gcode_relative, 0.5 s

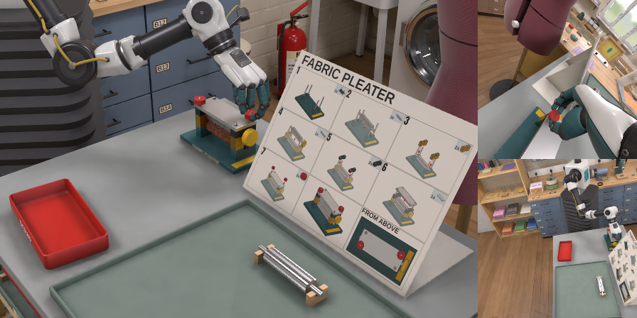R 529 -415 116, 1 0 -100, 73 -68 1, 19, tips 15 31 124, 24 65 126, 7 65 126, -10 40 65, -21 39 59. Base. Camera 429 -1702 786, 5 85 -52, 100 -6 0

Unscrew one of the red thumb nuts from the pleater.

G91 G1 X-0.5 Y-0.6 Z-0.2 A0.0 B0.4 C36.7 S1.8
M100 (thumb) 1.1 7.8 -2.6
M100 (index) -1.1 -4.6 -1.1
M100 (middle) -1.0 -3.9 -1.4
M100 (ring) 0.0 0.0 -3.6
M100 (little) 0.4 0.0 -3.0
